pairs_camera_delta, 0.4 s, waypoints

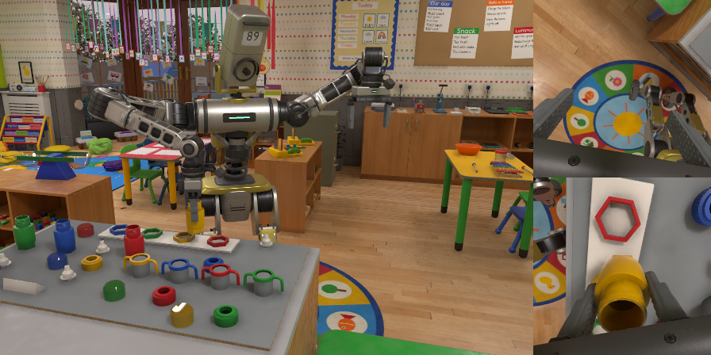R -219 111 1288, 0 96 27, 12 26 -96, 54. L 329 -172 1360, 0 96 27, -98 5 -20, 110. Base. Camera 571, 0 -96 -27

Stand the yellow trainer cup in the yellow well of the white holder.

R: position x=-42 y=+10 z=+32 rotation rx=+0.3 ry=+6.6 rz=+1.7 grip=-5 | L: position x=+0 y=+0 z=+0 rotation rx=+0.0 ry=+0.0 rz=-0.1 | base forward=+0 left=+0 turn_left=+0.0
